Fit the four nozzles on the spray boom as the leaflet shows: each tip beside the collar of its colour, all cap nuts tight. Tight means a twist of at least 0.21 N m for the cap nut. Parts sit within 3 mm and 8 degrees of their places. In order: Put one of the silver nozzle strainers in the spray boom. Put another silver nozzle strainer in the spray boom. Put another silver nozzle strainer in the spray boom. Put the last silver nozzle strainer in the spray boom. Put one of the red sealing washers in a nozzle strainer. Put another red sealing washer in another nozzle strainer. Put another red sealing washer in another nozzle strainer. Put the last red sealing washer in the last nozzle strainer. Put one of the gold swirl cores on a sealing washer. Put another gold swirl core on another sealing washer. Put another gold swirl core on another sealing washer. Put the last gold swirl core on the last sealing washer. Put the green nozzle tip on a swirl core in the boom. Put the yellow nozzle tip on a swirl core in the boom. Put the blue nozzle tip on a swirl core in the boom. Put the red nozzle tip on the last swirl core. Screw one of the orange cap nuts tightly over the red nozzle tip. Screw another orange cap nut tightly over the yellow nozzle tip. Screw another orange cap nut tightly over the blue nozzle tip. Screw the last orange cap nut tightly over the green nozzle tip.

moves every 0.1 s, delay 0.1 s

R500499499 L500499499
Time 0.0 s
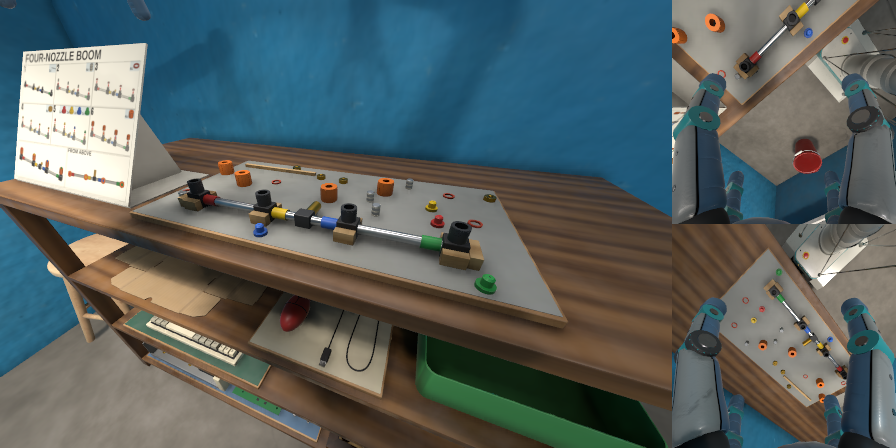C532 R526458309500600500403500525126t500427623i572500623m500572623r428500623e583420265 L441480317500600500596500474126t500573623i573500623m500427623r427500623e375439287 E515533

B496500500
B485500500
B471500500
R498496494 B459500500
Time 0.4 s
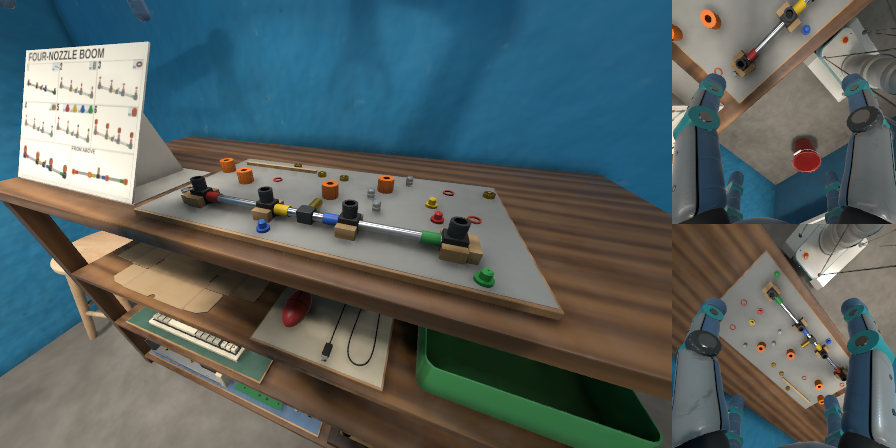C532 R527462306499600499404500526126t500427623i572500623m500572623r428500623e583423263 L441483315500600499596500473126t500573623i573500623m500427623r427500623e376442286 E515533

B449500500
B443500500
B441500501
B442500501
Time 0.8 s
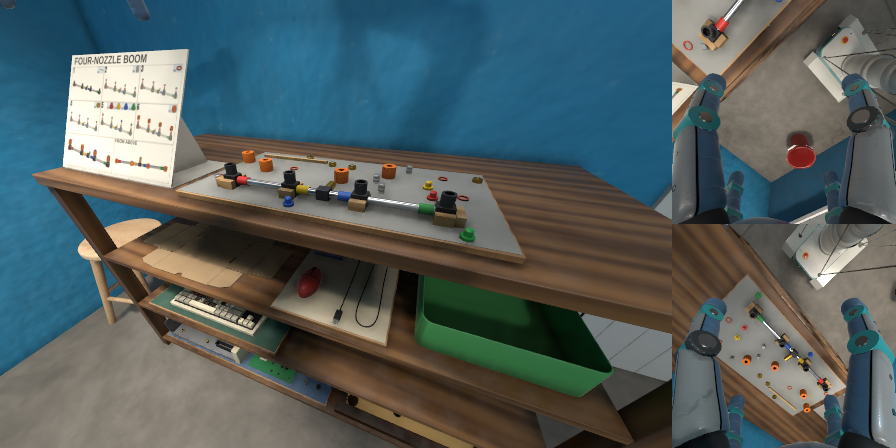C533 R527462305500600500404500526126t500427623i572500623m500572623r428500623e584423264 L442483314500600500596500473126t500573623i573500623m500427623r427500623e377443288 E515533

B446500501
B456500501
B468500501
B482500501
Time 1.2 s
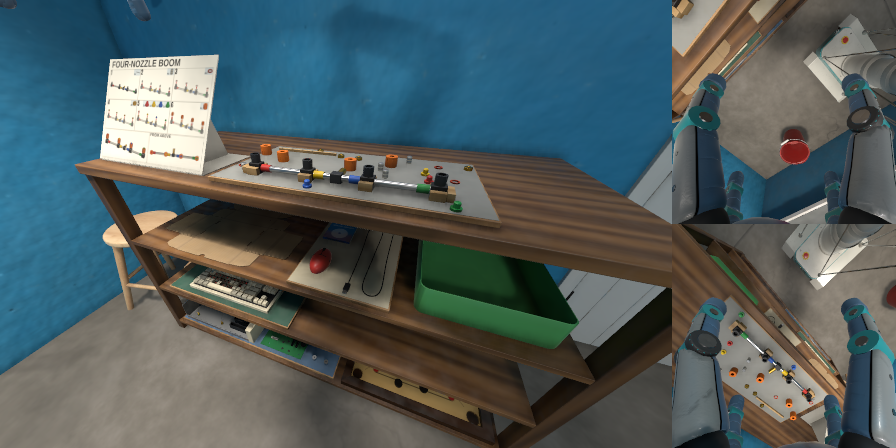C533 R529464307500600500404500527126t500427623i572500623m500572623r428500623e585426265 L443486317500600500596500472126t500573623i573500623m500427623r427500623e378445291 E515533

B495500497
B505500488
B511500473
R501499500 B516499458
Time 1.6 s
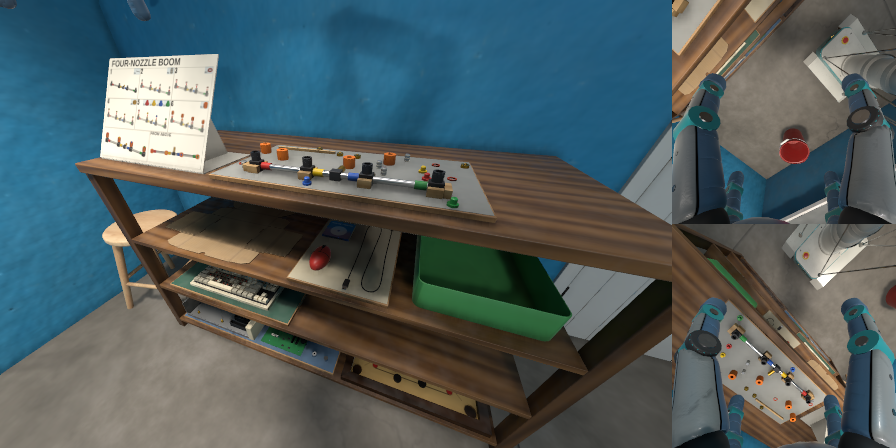C533 R527461308500600500404500527126t500427623i572500623m500572623r428500623e582422264 L441482317500600500596500472126t500573623i573500623m500427623r427500623e375442287 E515533

L501498500 B521497447
R502500501 L502499502 B526496440
R502500501 B529495436
B531493436
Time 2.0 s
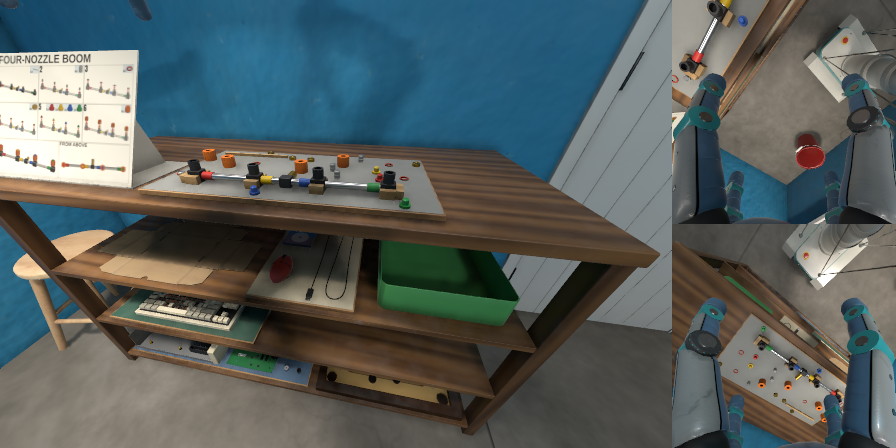C532 R532460309500600500404500528126t500427623i572500623m500572623r428500623e586422265 L447482320500600500596500471126t500573623i573500623m500427623r427500623e378441287 E515533

B531491441
B532489447
L500499499 B531487450
B529485454
